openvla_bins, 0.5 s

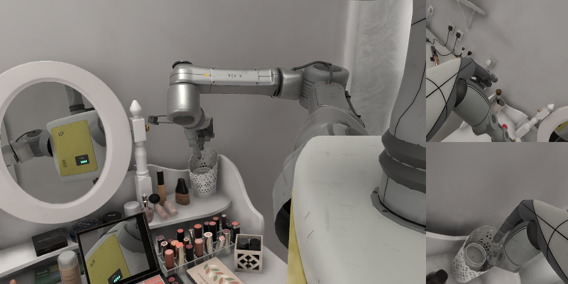R -38 22 963, 11 82 56, 21 -57 79, 10, tips 15 32 134, 16 69 135, 7 47 74, -11 44 68. L -474 37 240, 5 10 99, 100 2 -6, 104, tips 9 10 133, 25 -112 135, 7 -113 135, -11 -113 131. Camera 574, -3 -94 -33

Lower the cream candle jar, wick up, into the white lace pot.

125 99 107 140 127 128 41 128 128 128 128 128 128 128 129 132 128 128 129 128 128 128 128 128 128 255 128 128 128 128 128 128 128 128 128 128 128 128
